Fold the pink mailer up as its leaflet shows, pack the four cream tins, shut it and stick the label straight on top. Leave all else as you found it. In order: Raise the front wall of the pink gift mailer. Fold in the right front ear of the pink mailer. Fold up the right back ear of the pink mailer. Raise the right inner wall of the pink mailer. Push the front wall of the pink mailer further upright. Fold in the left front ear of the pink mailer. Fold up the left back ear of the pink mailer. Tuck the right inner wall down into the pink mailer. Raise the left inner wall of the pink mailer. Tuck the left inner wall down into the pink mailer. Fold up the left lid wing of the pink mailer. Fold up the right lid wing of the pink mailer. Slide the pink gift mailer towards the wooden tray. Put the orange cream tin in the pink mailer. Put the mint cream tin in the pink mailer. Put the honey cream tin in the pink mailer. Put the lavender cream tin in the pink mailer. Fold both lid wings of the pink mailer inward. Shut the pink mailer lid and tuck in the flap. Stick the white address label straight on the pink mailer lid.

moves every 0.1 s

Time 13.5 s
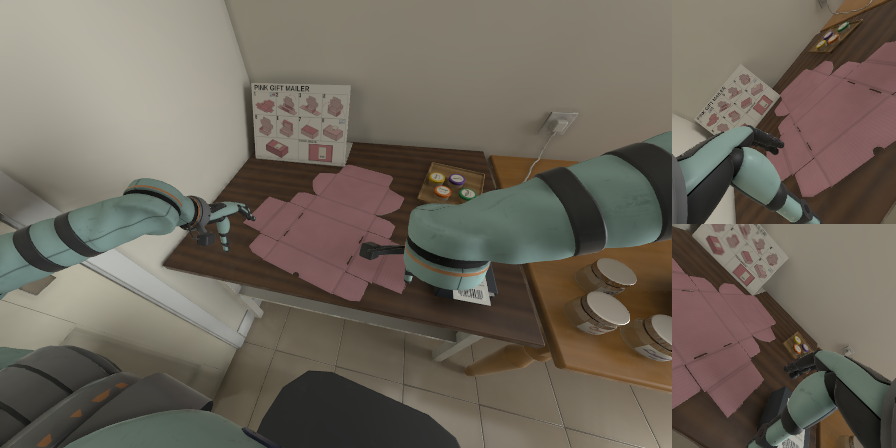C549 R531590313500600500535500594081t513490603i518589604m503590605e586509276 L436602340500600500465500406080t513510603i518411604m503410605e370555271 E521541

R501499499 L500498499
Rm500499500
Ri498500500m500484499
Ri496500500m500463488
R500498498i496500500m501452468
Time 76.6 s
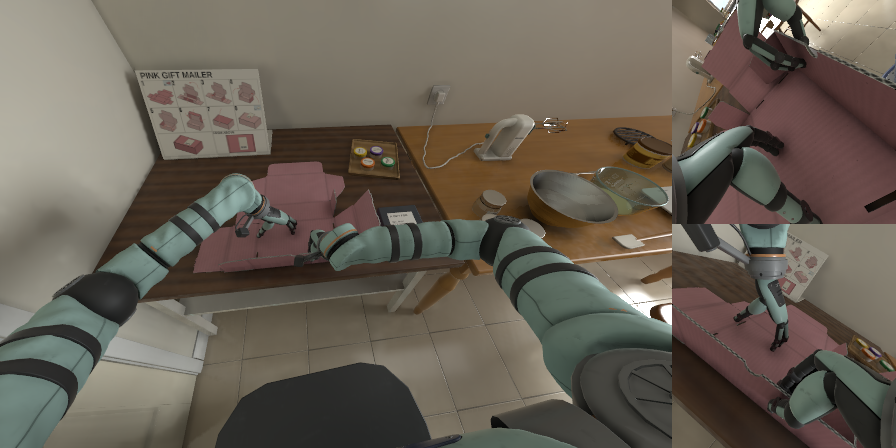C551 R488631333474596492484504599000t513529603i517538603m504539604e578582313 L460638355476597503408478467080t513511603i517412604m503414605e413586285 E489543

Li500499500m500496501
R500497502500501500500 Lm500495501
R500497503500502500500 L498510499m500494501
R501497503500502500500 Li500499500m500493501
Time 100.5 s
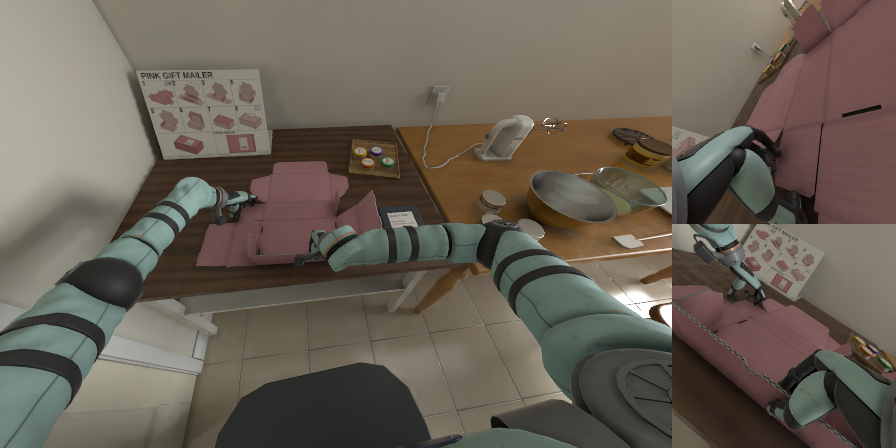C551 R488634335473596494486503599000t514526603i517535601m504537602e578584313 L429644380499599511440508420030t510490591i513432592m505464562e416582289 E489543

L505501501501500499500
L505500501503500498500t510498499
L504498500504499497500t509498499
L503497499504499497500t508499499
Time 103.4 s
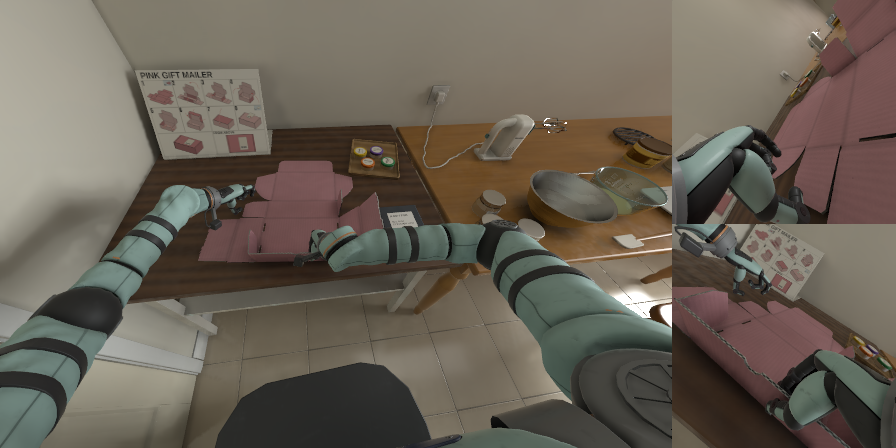C551 R488634335473596494487502599000t514526603i517535601m504537602e578584312 L432634381516593533444536425029t514489590i513432592m505464562e408589280 E489543

L506491500t499501500e495495501
L506491500
L506491501
L508490501
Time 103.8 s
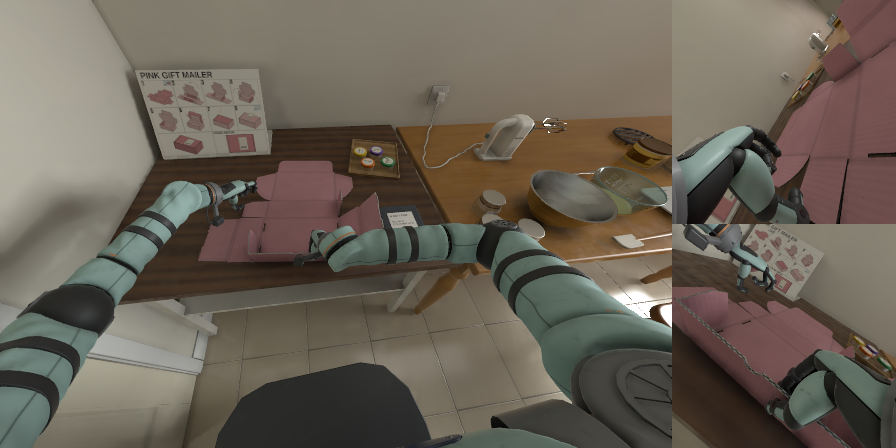C551 R488634335473596494487502599000t514526603i517535601m504537602e578584312 L435630382516593533444536425029t513490591i513432592m505464562e406587280 E489543

L509490501
L510491501
L511493501
L512493501
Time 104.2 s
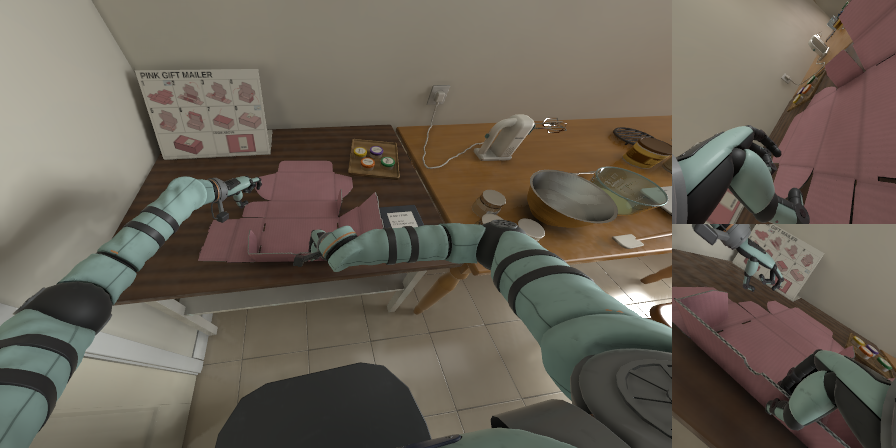C551 R488634335473596494487502599000t514526603i517535601m504537602e578584312 L440627382516593533444536425029t513490591i513432592m505464562e405586281 E489543

L511494501
L507496500
hold
hold
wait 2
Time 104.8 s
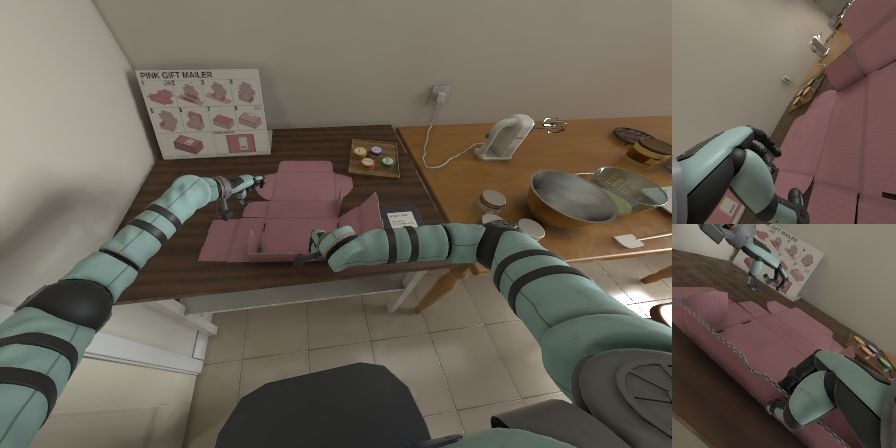C551 R488634335473596494487502599000t514526603i517535601m504537602e578584312 L442626382516593533444536425029t513490591i513432592m505464562e405586281 E489543

R500506498 L494501500500503503500
R499502498 L487502501499506506500
R499500499 L485502501499506507500
R499498498 L486501499499506506500
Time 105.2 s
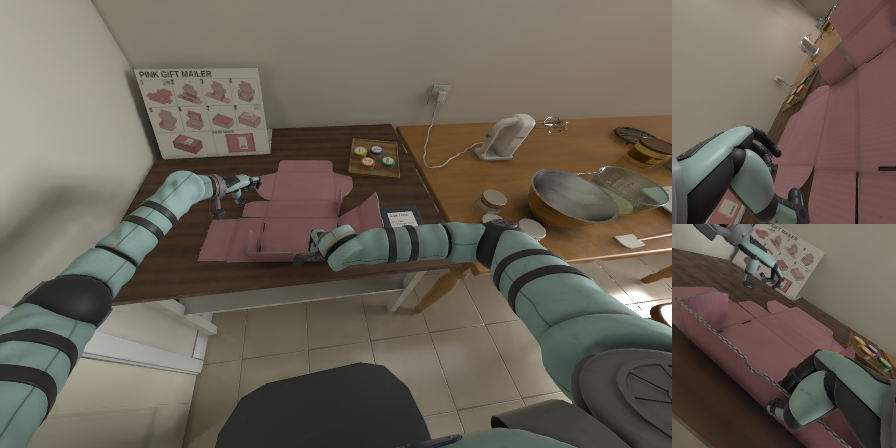C552 R488633334473596494487503599000t514527603i517535602m504537603e577584311 L437627382511594531437531429029t513490591i513432592m505464562e406584281 E489543

R499498498 L487501497500505505500
R500499498500498500500 L488502497500505505500
R501499498500497500500 L490503497499504504500
R501499499500496500500 L492503497499503503500
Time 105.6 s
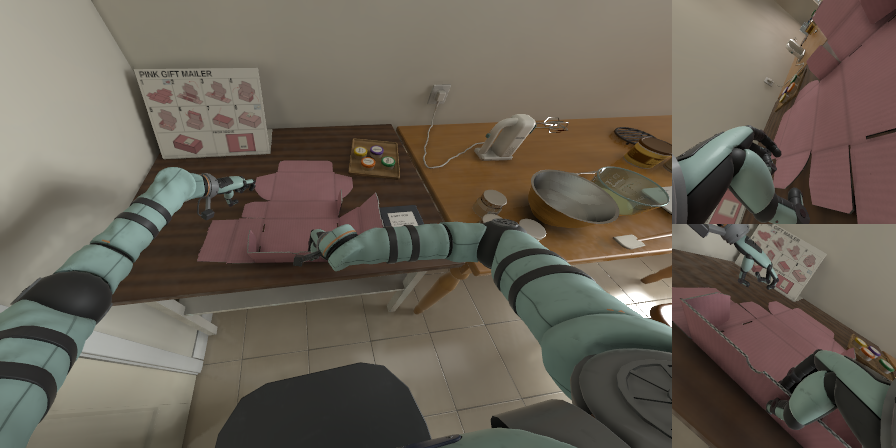C552 R488633334473596493485503599000t514527603i517536602m504537603e578584311 L432628381507595530430526434029t513490591i513432592m505464562e406583283 E489543

R501499499500496500500 L492503497499502503500
R501499499499496500500 L493503497499502502500
R500499499499497500500 L494504497499502501500
R500499500500498500500 L494505496499501501500
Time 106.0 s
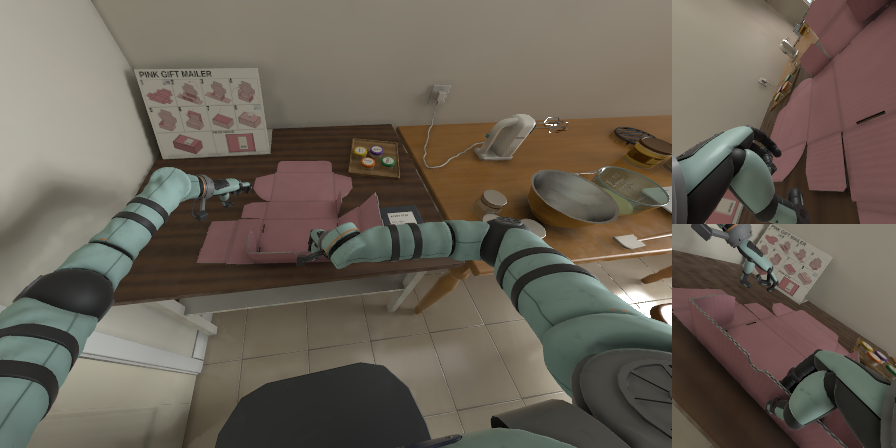C552 R488633333474596491479503598000t514527603i517536602m504536603e579583312 L428631381506596528427523436029t513490591i513432592m505464562e407582283 E489543

L495505495499501501500
R501500499 L495506494499501501500
R501503499 L496506494
R500507499 L498505494
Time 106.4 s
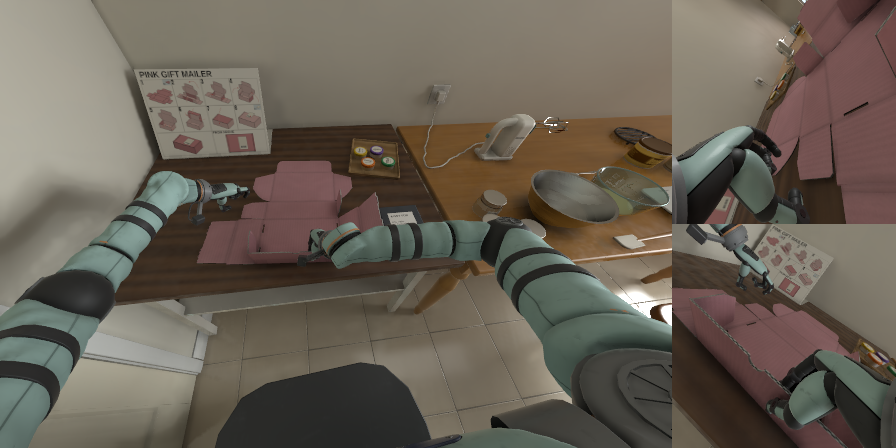C552 R488633334473596491479503598000t514527603i517536602m504536602e579583312 L426634379505596527426521437029t513490591i513432592m505464562e407583283 E489543

R500510499 L499503496
R500513499e498503499 L500501499
R500513500
R500513502
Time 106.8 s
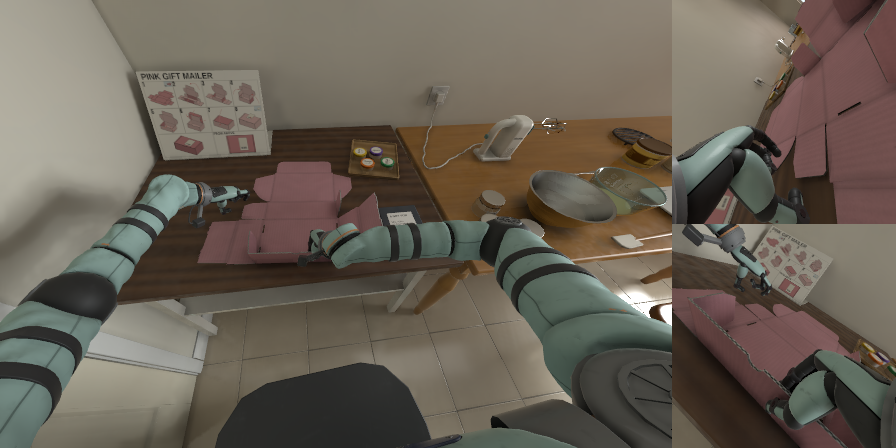C551 R487634335473596492479502598000t515527603i517535602m504536602e579583313 L425635379505596527426521437029t513490591i513432592m505464562e407584284 E489543

R500513504
R500512505
R500511504
hold
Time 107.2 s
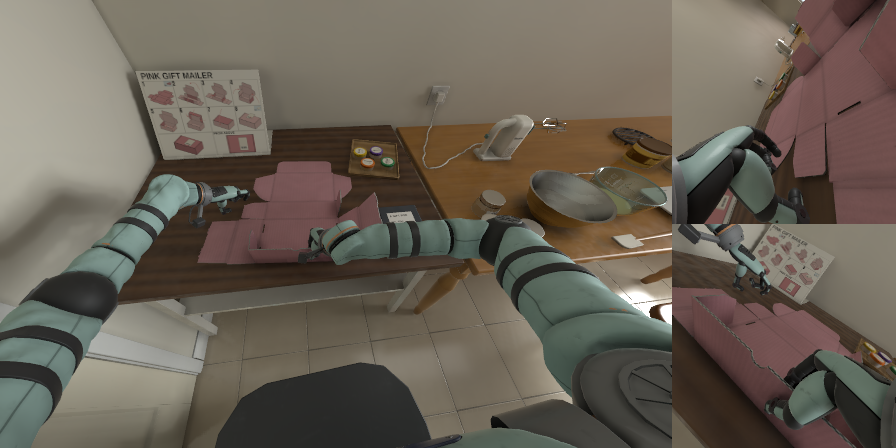C551 R487634337473596491478503598000t515526604i517535601m504534601e578582313 L425635379505596527426521437029t513490591i513432592m505464562e407584284 E489543

hold
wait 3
L499499500
hold
hold
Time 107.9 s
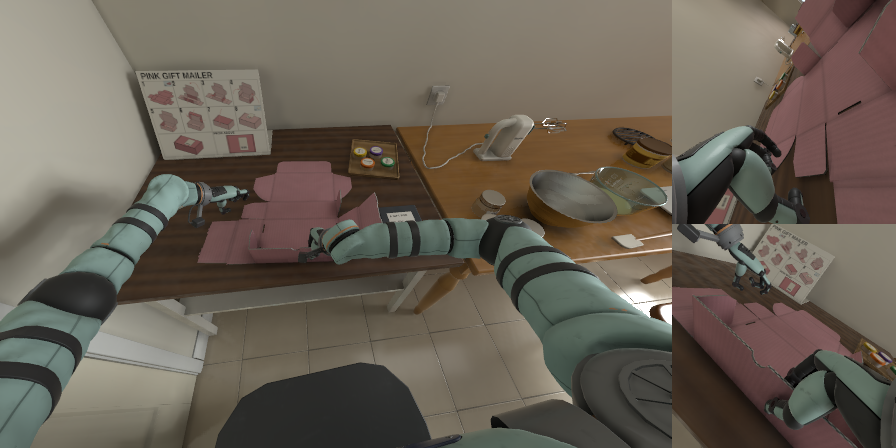C551 R487634337473596491478504598000t515526604i517535601m504534601e578582313 L425635379505596527426521437029t513490591i513432592m505464562e407584284 E489543

hold
R499504500
R499499499
R499499499
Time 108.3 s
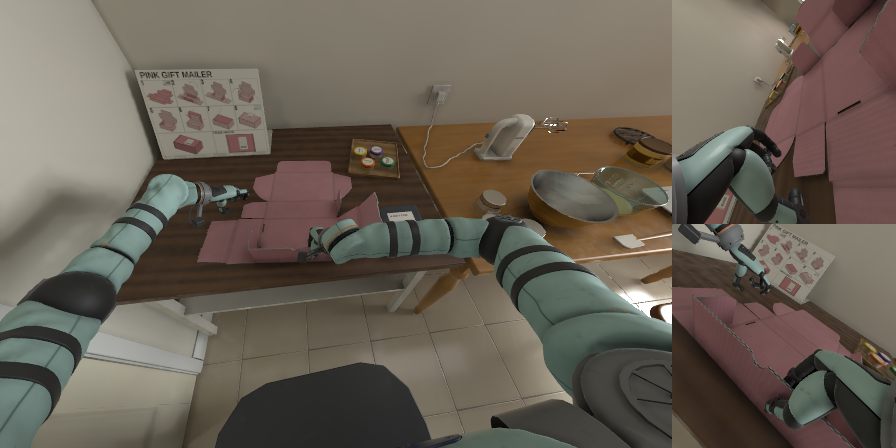C552 R487634336474596490478504598000t515526604i517535602m504535601e579582313 L425635379505596527426521437029t513490591i513432592m505464562e407583283 E489543

hold
hold
hold
hold
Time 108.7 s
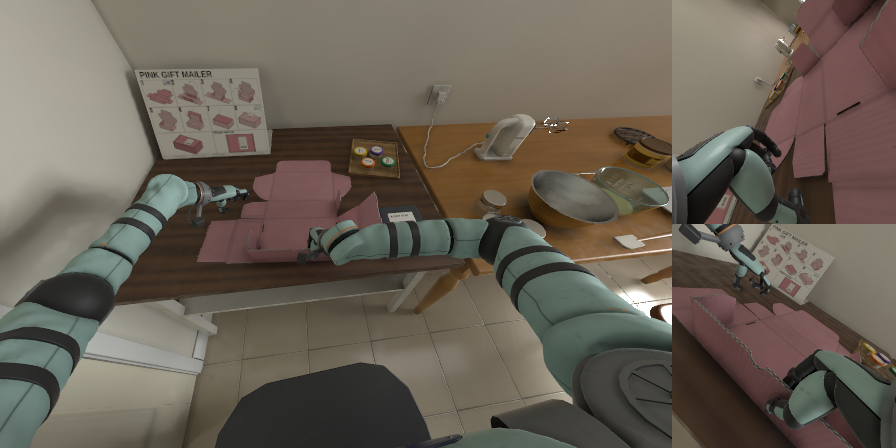C552 R487634336474596491478503598000t515527604i517536602m504535602e579582312 L425635378505596527426521437029t513490591i513432592m505464562e407584282 E489543

R500500499 L500499498
R498500497500499500500 L498499495 B501501497
R496500495500498500500 L495499491500498501500 B504502493
R494500492500497500500 L491499486500497500500 B506503488
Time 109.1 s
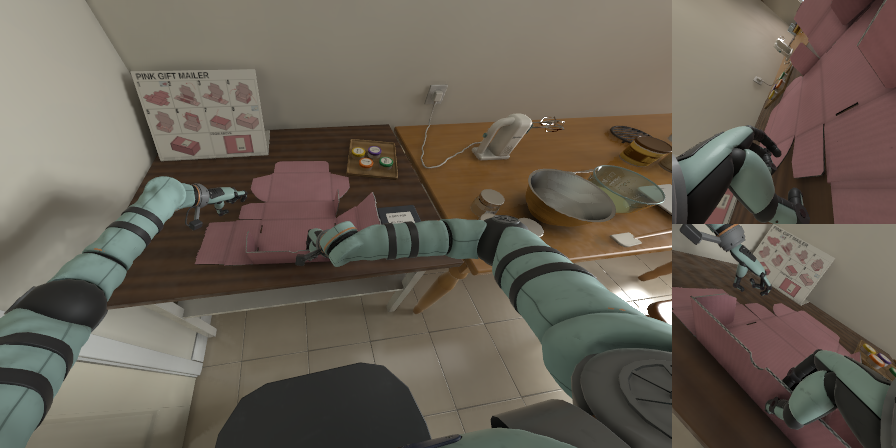C551 R486634334474596491476503597000t515527604i517536602m504535602e577582313 L423635376503596527427521435029t513490591i513432592m505464562e404584280 E489543

R493500491500497500500m501492495 L488499484500497500500 B508504485
R493500490500497500500 L488500482500497500500 B509505483
R493500490500497500500 L489500482500497499500 B509505483
R494500491499497500500 L491499484500497500500 B508504485
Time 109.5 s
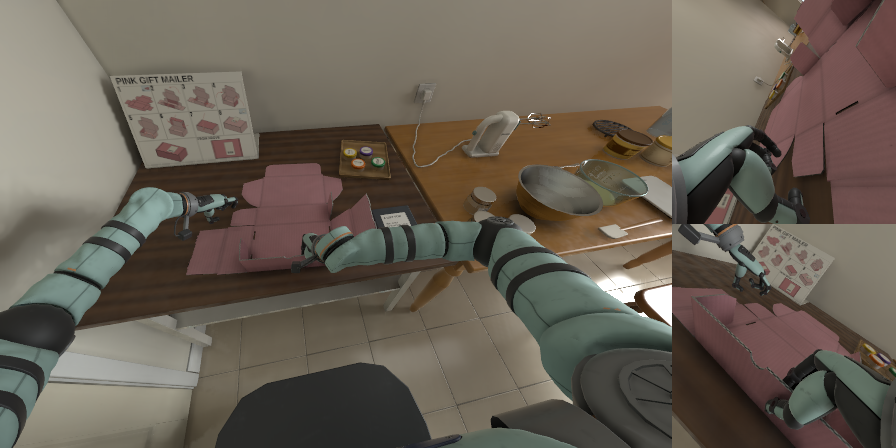C552 R483634330474596489472503596000t515526604i517536602m504535602e576583312 L419635369503596527430521432029t513490591i513432592m505464562e396587271 E489543

R496500493 L495498489 B505503490
R499499496500499500500 L499498494 B502501495
L500498497
hold
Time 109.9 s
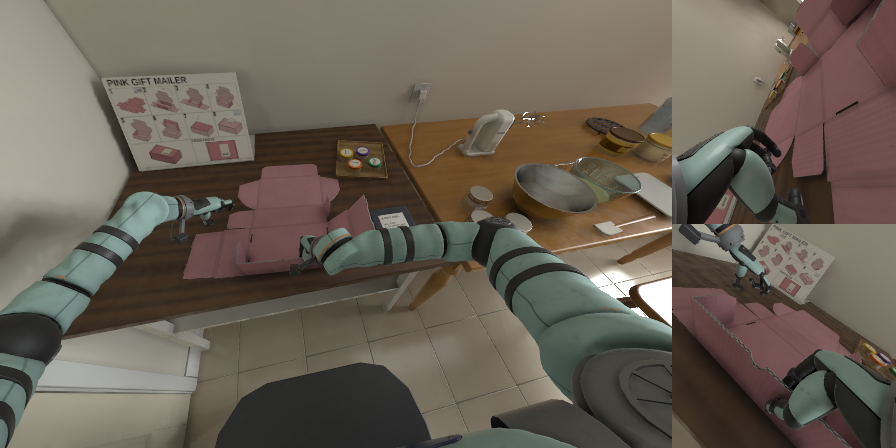C552 R483634329475596489471503596000t515527604i517536602m504535602e576583312 L417635367502596527430521431029t513490591i513432592m505464562e393587268 E489543

hold
hold
R500504499 L503504504498505498500
R500509499 L506508509496510497500
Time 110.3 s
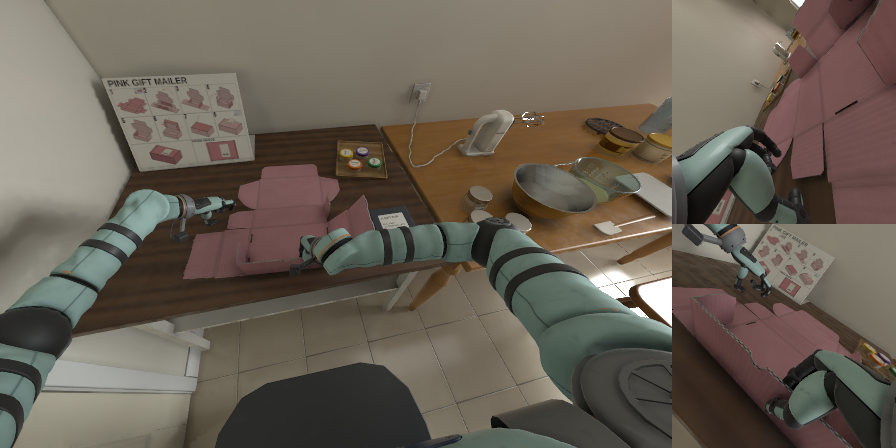C551 R482634329474596489471503596000t515526604i517535602m504535602e575584313 L418637368505597525427521435029t513490591i513432592m505464562e395587271 E489543

R501511499 L508509509496510497500
R501513500t503536480m501494496 L507510507497507498500
R500513501 L504510505499503499500
R500512501 L503510504
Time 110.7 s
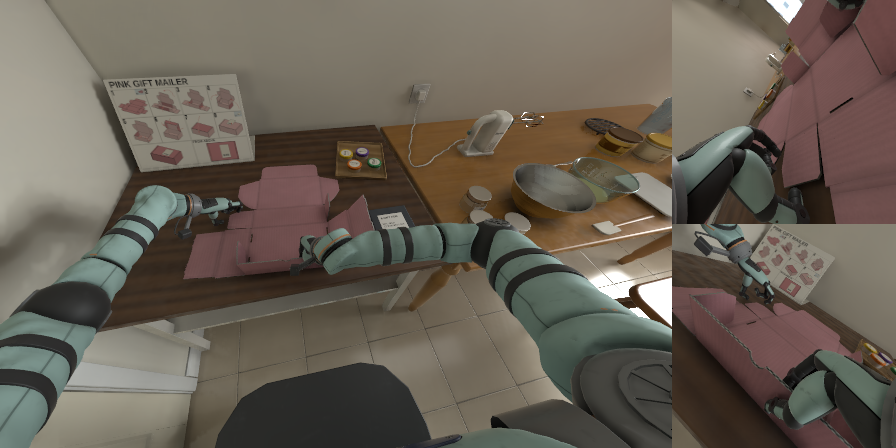C551 R482635330474596489470503595000t516526604i517535601m504534601e575584313 L420641372510597521422521441029t513490591i513432592m505464562e405586281 E489543

L502508503
L502505502
L503502502
L505500501
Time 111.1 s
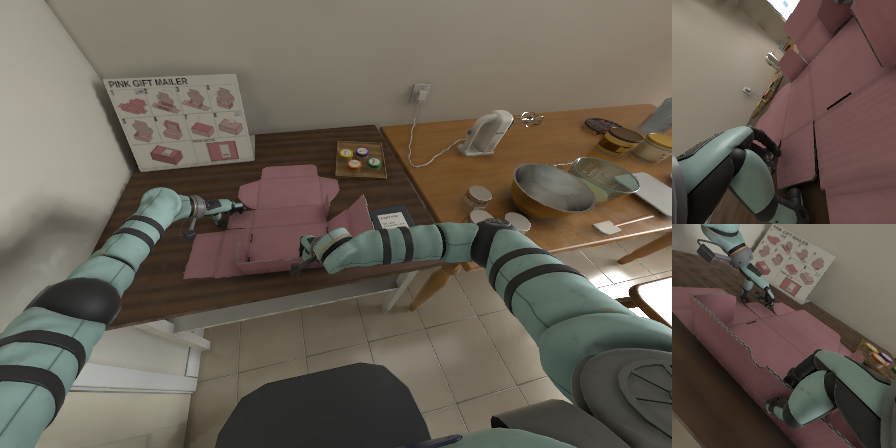C551 R482635330474596489470503595000t516526604i517535601m504534601e575584313 L422643372510597521422521441029t513490591i513432592m505464562e408586283 E489543

L505500501
L504500501
L503500501
L503500501t501499500
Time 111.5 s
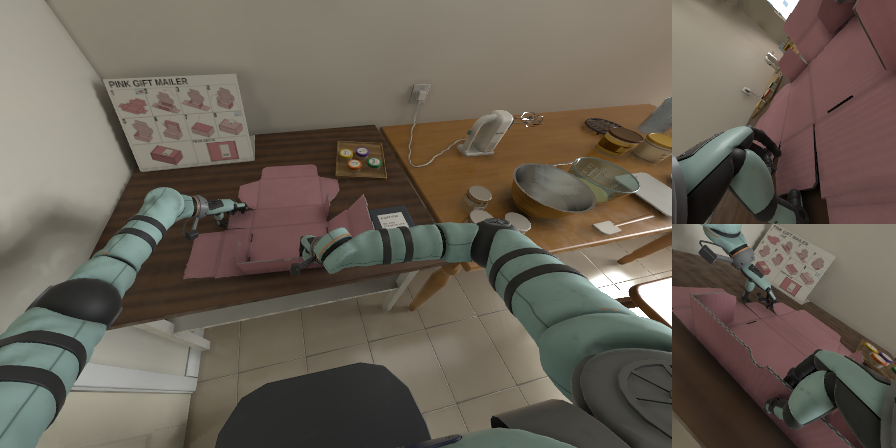C551 R482635330474596489470503595000t516526604i517535601m504534601e575584313 L423643373510597521422521440030t512490591i513432592m505464562e408586283 E489543

hold
hold
hold
L501498501501500499500
L502496500502501498500
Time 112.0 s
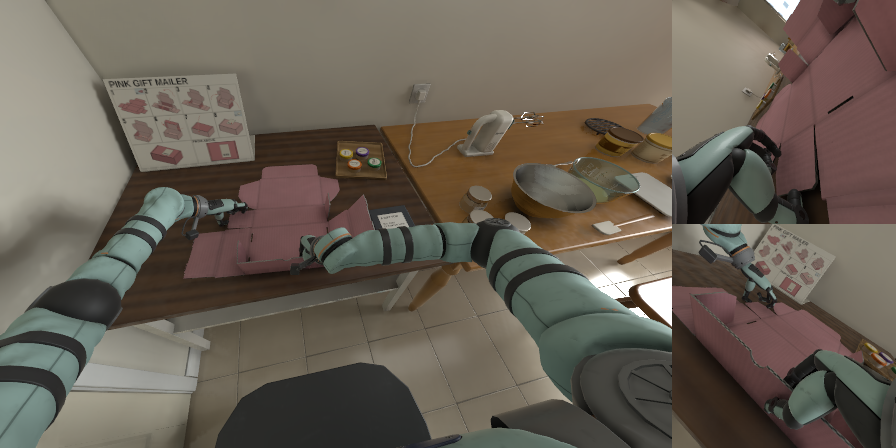C551 R482635330474596488470503595000t516526604i517535601m504534601e575584313 L423643372511597522422522441030t512490591i513432592m505464562e408586282 E489543

L502493500503501497500t502498500
L502490500505501496500
L504486500508502493500
L506482500510503492500t503498499
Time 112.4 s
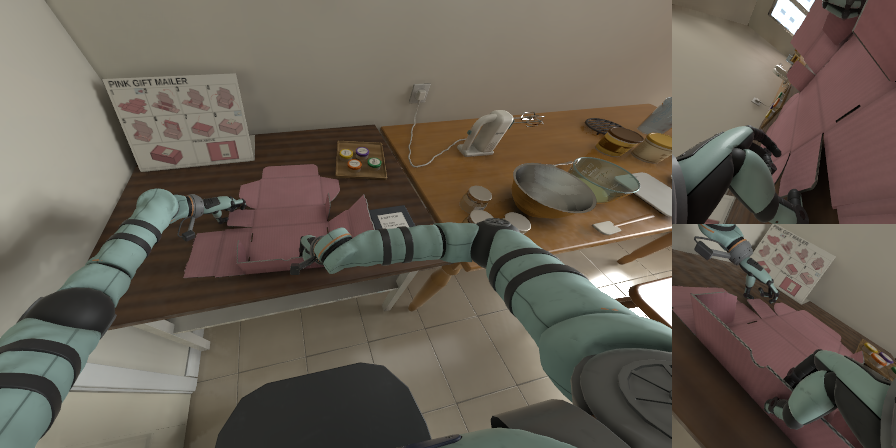C551 R482635330474596489470503595000t516526604i517535601m504534601e575584313 L424638372519593530423533446029t512490591i513432592m505464562e406588279 E489543

L506483499509502493500t503498499
L506486500508502494500
L507490501507502496500
L507493501505502498500
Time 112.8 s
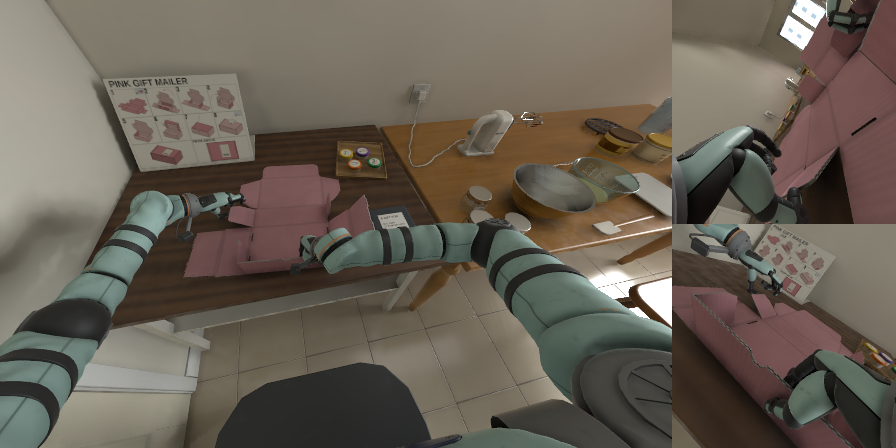C551 R482635330474596489470503595000t516526604i517535601m504534601e575584313 L427632373526588540424544453028t512489590i513432592m505464562e404591276 E489543

L505496501
L503499501501500499500t503500500
hold
hold
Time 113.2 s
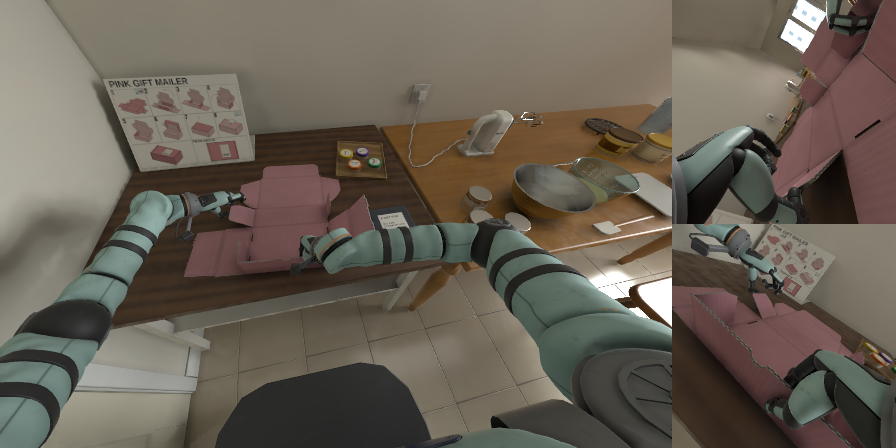C551 R482635330474596489470503595000t516526604i517535601m504534601e575584313 L427631373527587541424545454029t513489590i513432592m505464562e404591276 E489543

L509495504504502499500
L515489507508503500500
L518489507509502501500
L519491506508501501500
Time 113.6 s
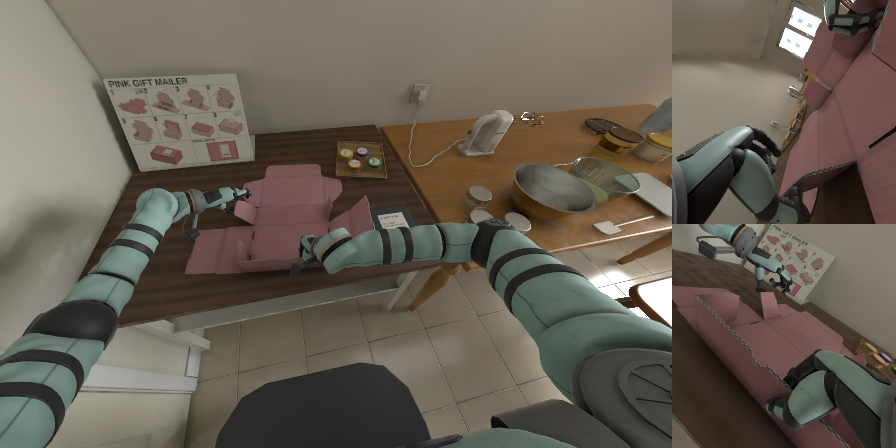C551 R482635330474596489470503595000t516526604i517535601m504534601e575584313 L433627375527583549422549461029t515489590i513432592m505464562e406592276 E489543

L523493506505503504500
L526496506502505508500
L528500506500506511500t499500500
L528505505499506512500e510490514
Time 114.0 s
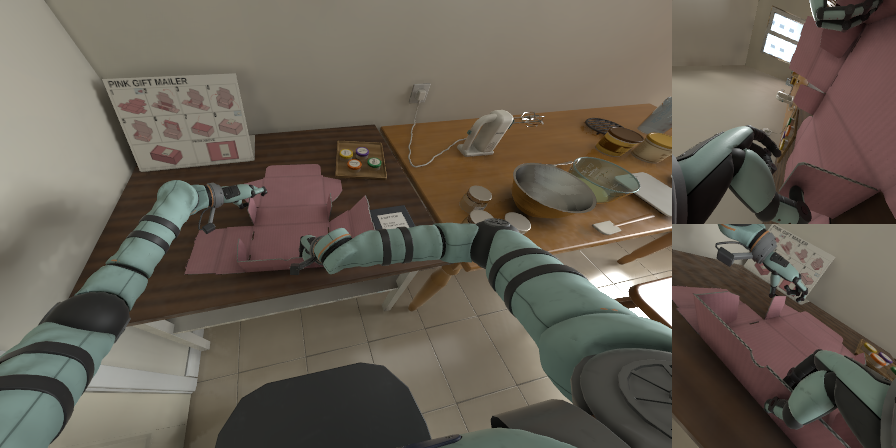C551 R482635330474596489470503596000t516526604i517535601m504534601e575584313 L444627378520584550413539469029t515489590i513432592m505464562e409592279 E489543

L528511505499506511500e514491515
L528516505500506511500t499501500
L524520504501503509500t499501500
L519522503502500506500
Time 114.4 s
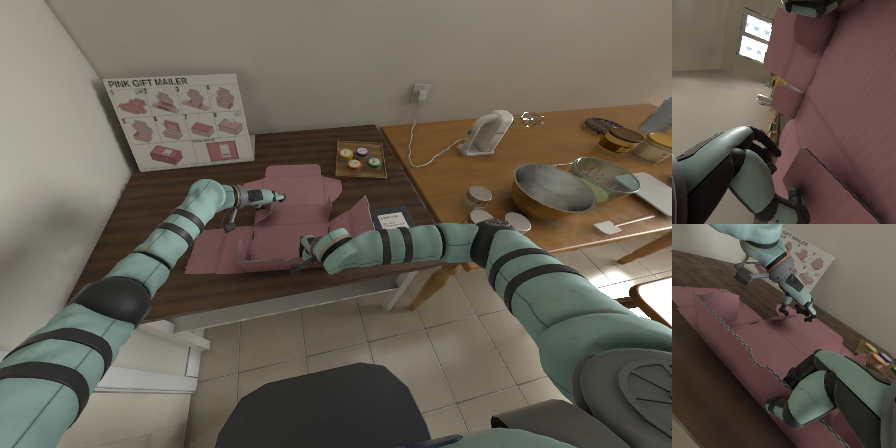C551 R482635330474596489470503596000t516526604i517535601m504534601e575584313 L454635380511586549407526475029t514490591i513432592m505464562e416590284 E489543

L513520502502499504500t499500500
L506513501t499498500i500503500
L496496499499500501500t501491500i501505500
L486481498497500501500
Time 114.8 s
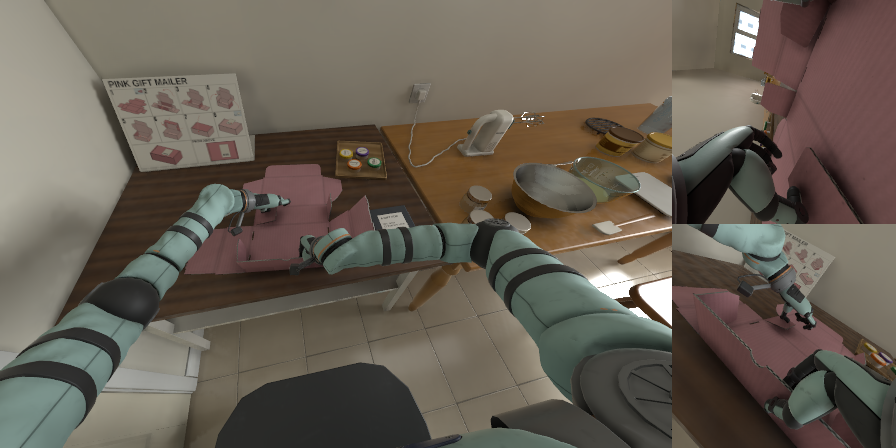C551 R482635330474596489470503595000t516526604i517535601m504534601e575584313 L455637380508587549406523474024t513486591i513435592m505464562e419591285 E489543

L476477496495499502500t501496500i501505500
L472481494494498504500t500499500i500505500
L471490494495499507500i500505500
L472498496496501509500i500505500
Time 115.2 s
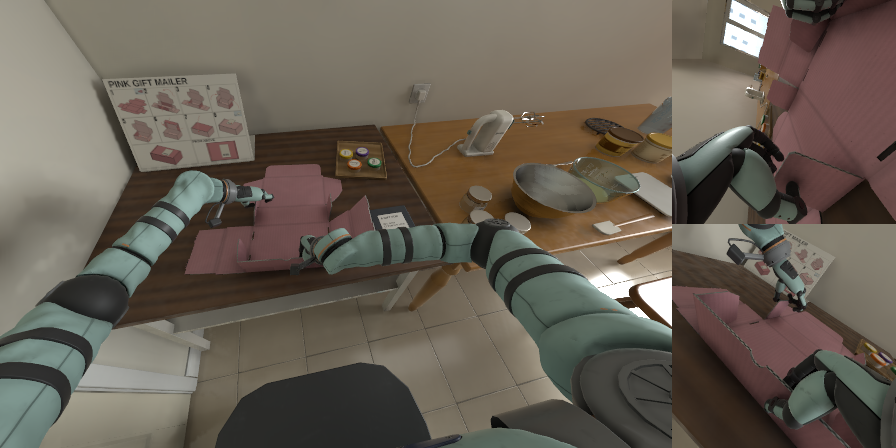C551 R482635330474596489470503596000t516526604i517535601m504534601e575584313 L443631378500590543405513471018t513483591i514441592m505464562e410586284 E489543

L476500498496503511500t501498500i501505500
L481500500497505511500t501496500i501505500
L490499501498504507500t501495500i501505500
Li500505500
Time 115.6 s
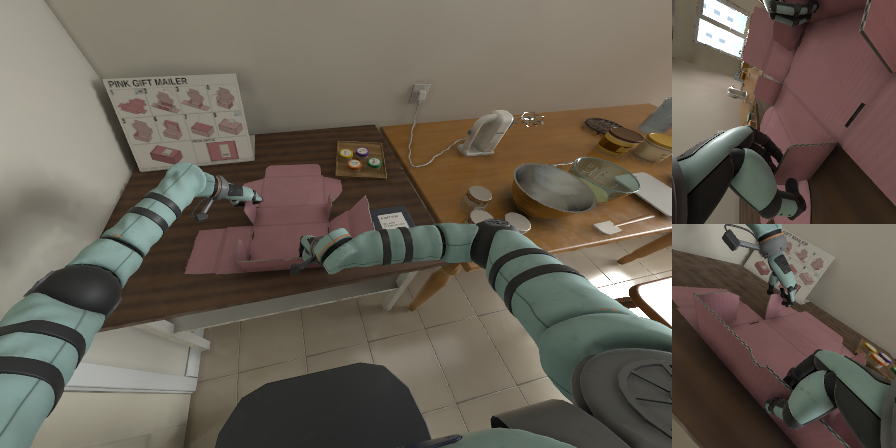C551 R482635330474596489470503596000t516526604i517535601m504534601e575584313 L436631377491591540403500476011t514479591i515446592m505464562e409582285 E489543

Lt500497500i500505500
Lt500497500i500505500
Lt500497500i500505500
Lt501496500i501505500
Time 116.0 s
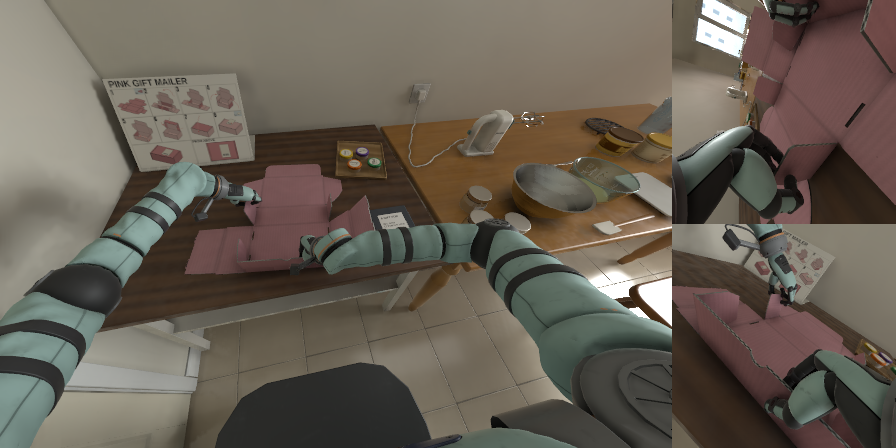C551 R482635330474596489470503596000t516526604i517535601m504534601e575584313 L436631377490591540403500476005t514475591i515452592m505464562e409582286 E489543

Lt501496500i501505500
Lt500496499i501505499
Lt500497499
Lt500496500
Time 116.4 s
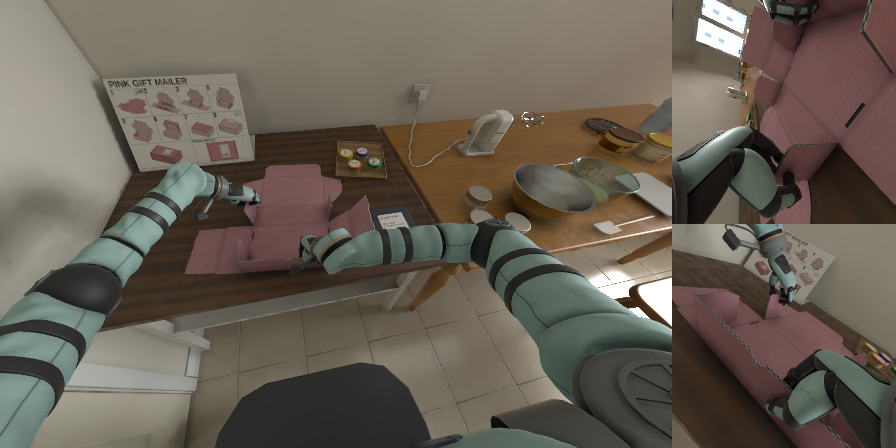C551 R482635330474596489470503596000t516526604i517535601m504534601e575584313 L436631377490591540403500476000t515471590i516457591m505464562e409582286 E489543

L501499499t500500499
L504496495502501501500t501494497i501506497m500500499
L506494490504502502500t501489494i502511493m500500497
L504491483505502504500t502486492i503513491
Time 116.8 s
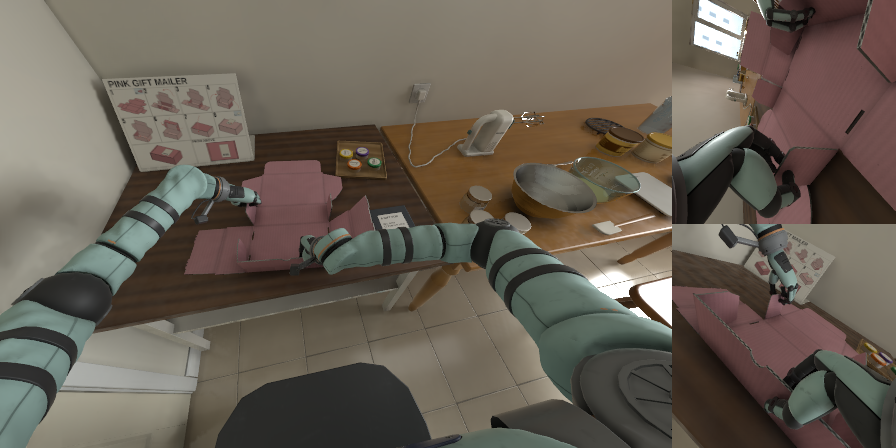C551 R482635330474596489470503595000t516526604i517535601m504534601e575584313 L438629374489589544402499478000t515470590i517458591m505463561e406583283 E489543

L503492477506501504500m500500497e474503479
L502496475506501504500t502485492i503514490m500500497
L502499476506501503500i503514489
L503500478505500503500t503484491m500500497
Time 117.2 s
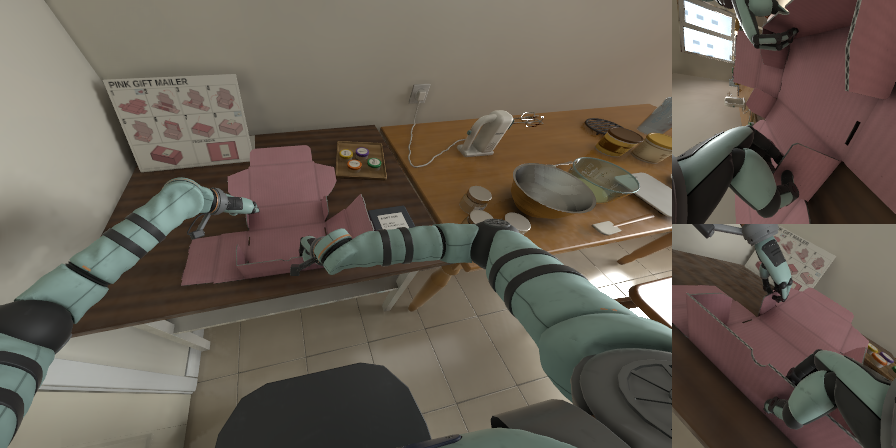C551 R482635330474596488470504595000t516526604i517535601m504534601e575584313 L439627365484584552402495478000t514469590i516458592m505463558e396585274 E489543

L503501482504500503500
L501501489
Li504515487m500500498
hold
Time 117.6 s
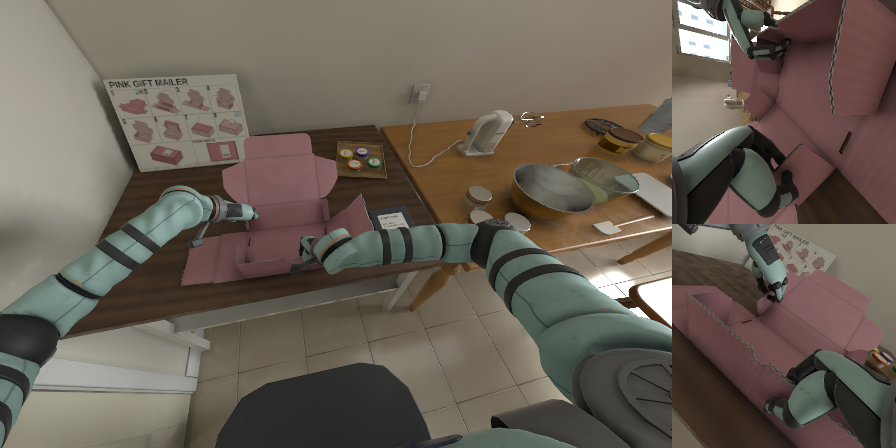C551 R482635330474596488470504595000t516526604i517535601m504534601e575584313 L439627361482582555403493478000t513469590i516458592m505463555e392586270 E489543

L501501500500500500500
Lm500499498
L500501499
L499502496499499500500
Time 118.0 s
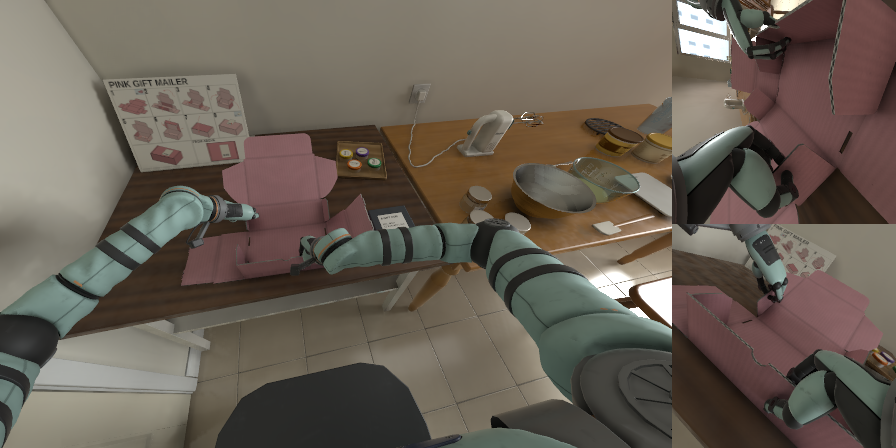C551 R482635330474596488470504595000t516526604i517535601m504534601e575584313 L439627361482582555403493478000t513469590i516458592m505462553e392586269 E489543

L498503488499495499500
L497505481499493499500
L497507481499495500500
L497508485501498501500
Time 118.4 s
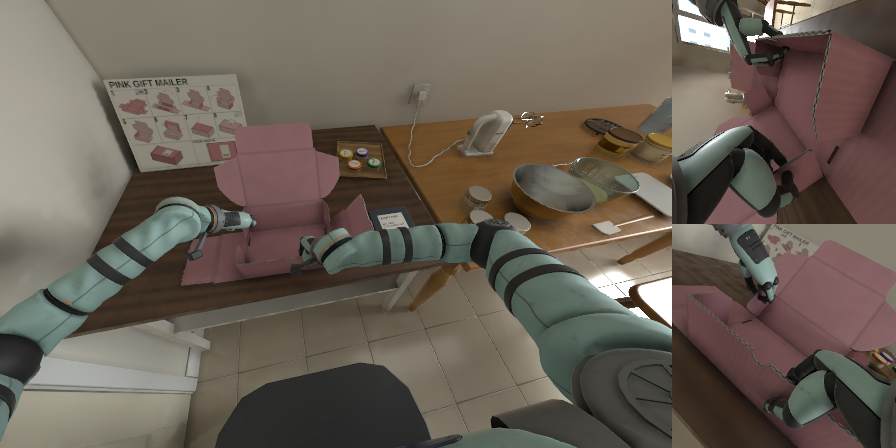C551 R482635330474596488470504595000t516526604i517535601m504534601e575584313 L438628354479582554404494471000t514470590i516458592m505462552e389588264 E489543

L498508488503500503500
L499508491503500504500
L499506495
hold
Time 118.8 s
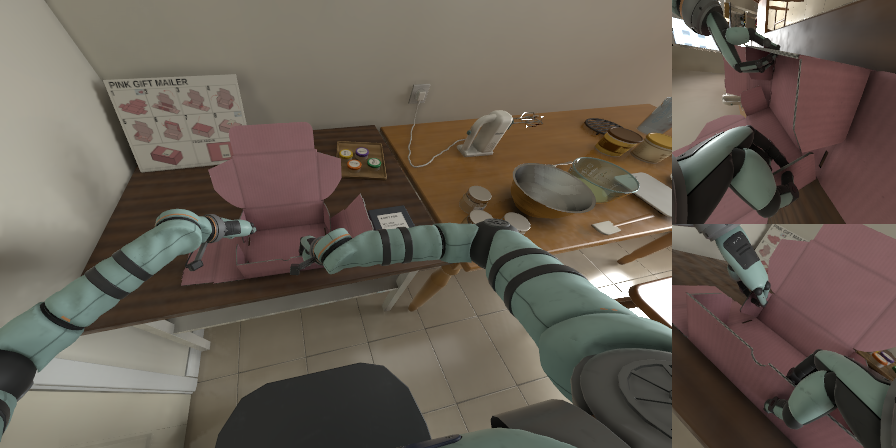C551 R482635330474596488470504595000t516526604i517535601m504534601e575584313 L438630352476578557405492471000t513470591i516458592m506462551e388590260 E489543

L498503500499500500500
hold
hold
L498504498
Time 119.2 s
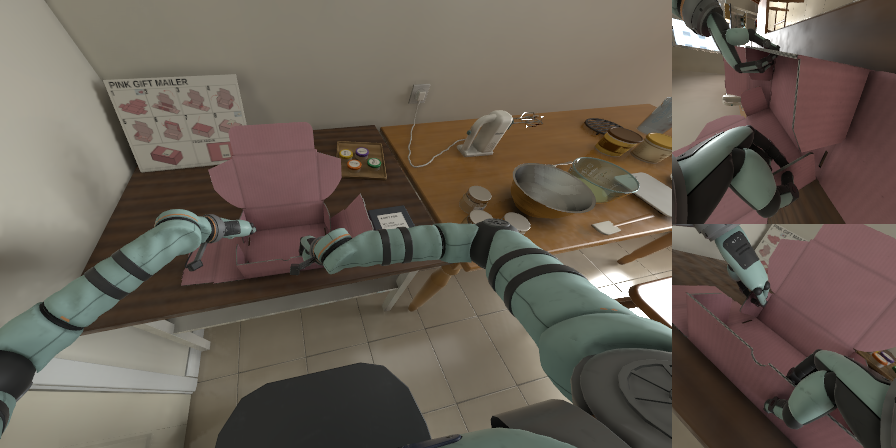C551 R482635330474596488470504595000t516526604i517535601m504534601e575584313 L438630351476578557404492472000t513470591i516458592m506462551e388590260 E489543

L499506495500499501500
R501509500 L499509493501499502500
R501509499 L500511492501500502500
L500511492502500502500
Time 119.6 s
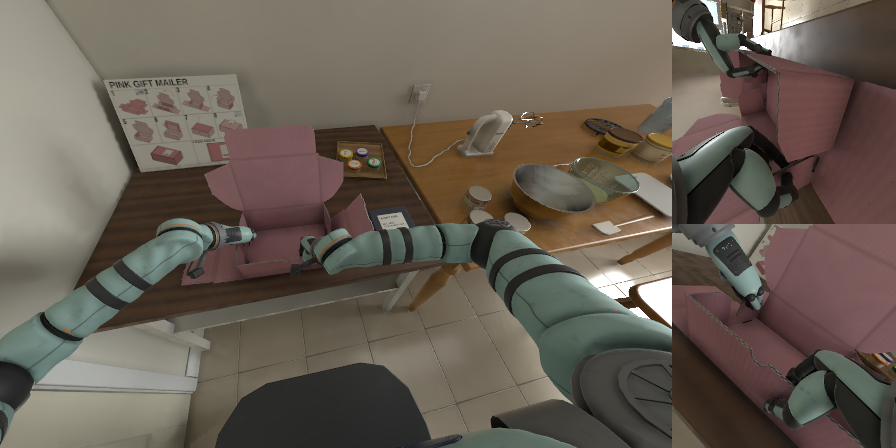C551 R482635330474596488470504595000t516526604i517535601m504534601e575584313 L438632348475576560405491471000t512470591i516458592m506462550e388592257 E489543

L500511493502500502500
L500509496502501502500
L499507498502502502500
L499505499503502501500
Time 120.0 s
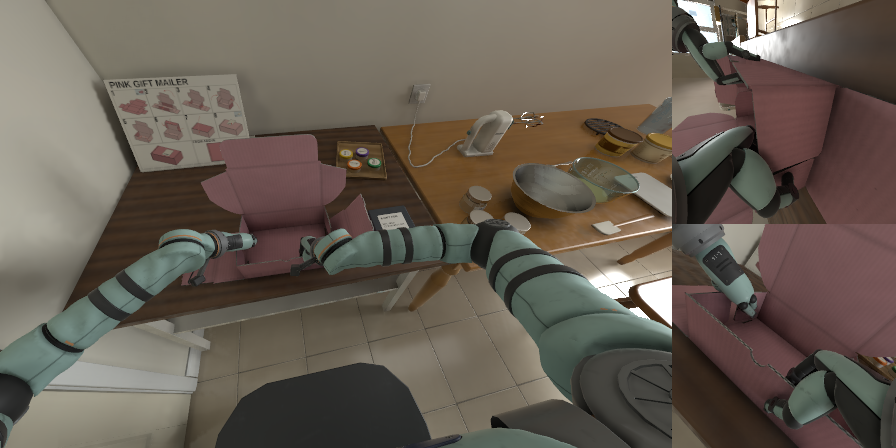C551 R482635330474596488470503595000t516526604i517535601m504534601e575584313 L438635347474572564404489473000t513470591i516459591m505461551e388594254 E489543

L499504500504502501500
L499504501506502502500t505483490i503514489
L499504501508501502500
L499504501511501503500
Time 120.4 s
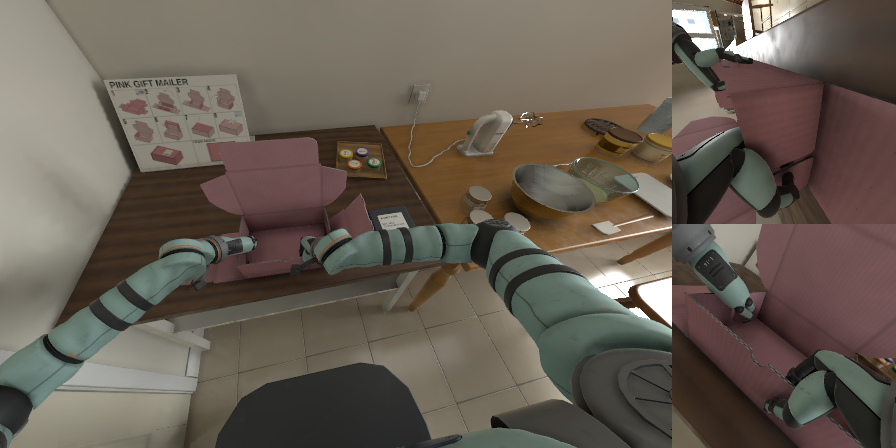C551 R482635330474596488470503595000t516526604i517535601m504534601e575585313 L439635347474564572404490474000t513471591i516459591m505461551e388597251 E489543

L499504501513501504500
L499503502509501503500
L499504501
hold
hold
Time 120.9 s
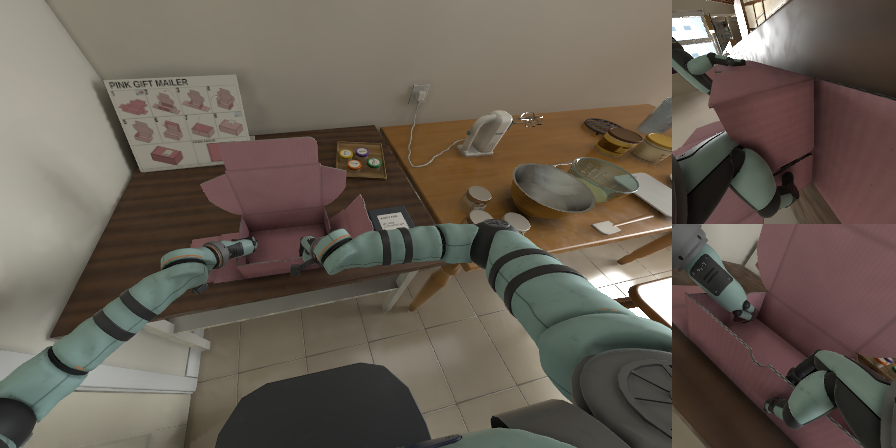C551 R482635330474596488470503595000t516526604i517535601m504534601e575585313 L439635347473557578404489475000t513471591i517459591m505462553e389600248 E489543

R501496497502507500500t500520493i499492496m500497499
R502484494503513500500t500499500i500499500m500499500
R501480494503510500500i500500499m500499499
R501481495t500498500i500500499m499499498
